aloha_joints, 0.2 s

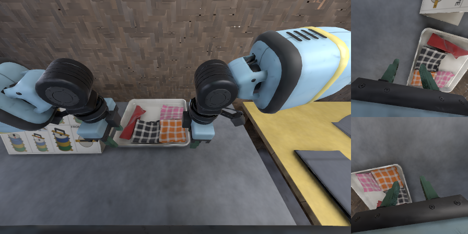R joints 143 25 -106 119 101 -71 -1, 419 -56 984, 13 8 -99, -99 -1 -13, 51. L joints 118 50 -79 127 90 -96 -13, 422 196 985, 13 -2 -99, 99 0 13, 51. Torso joints 400. Base. Head 0 46. Camera 197 0 1306, 70 0 -72, 0 -100 0
[2.063, 0.878, -1.383, 2.221, 1.575, -1.676, -0.230, 0.46, 2.493, 0.445, -1.857, 2.072, 1.758, -1.235, -0.016, 0.46, 0.400, 0.000, 0.000, 0.000, 0.001, 0.799]

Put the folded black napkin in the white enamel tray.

[2.094, 0.874, -1.376, 2.230, 1.643, -1.705, -0.210, 0.49, 2.516, 0.527, -1.844, 2.123, 1.812, -1.282, -0.055, 0.49, 0.400, 0.000, 0.000, 0.000, 0.001, 0.799]
